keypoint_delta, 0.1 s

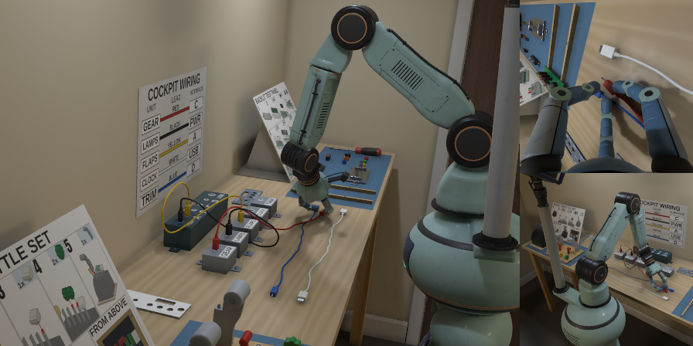R 221 605 1750, 35 71 61, -35 70 -62, 22, tips 0 -19 146, 17 9 147, -17 10 146. Base. Camera 636, 2 29 96, 100 -7 0

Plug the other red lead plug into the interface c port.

R502511505499504498502497503t500500500i500500500m500500500 B500500500
